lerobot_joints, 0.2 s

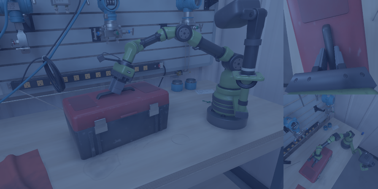R joints -25 55 56 5 50 -50, 441 246 201, 32 38 -87, 78 -63 1, 22. Camera 75 871 449, 35 -87 -36, -93 -36 -4
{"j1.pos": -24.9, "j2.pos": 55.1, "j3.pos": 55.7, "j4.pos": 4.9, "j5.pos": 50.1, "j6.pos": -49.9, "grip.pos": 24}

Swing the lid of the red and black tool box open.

{"j1.pos": -28.6, "j2.pos": 49.9, "j3.pos": 66.7, "j4.pos": 1.4, "j5.pos": 40.4, "j6.pos": -31.8, "grip.pos": 0}
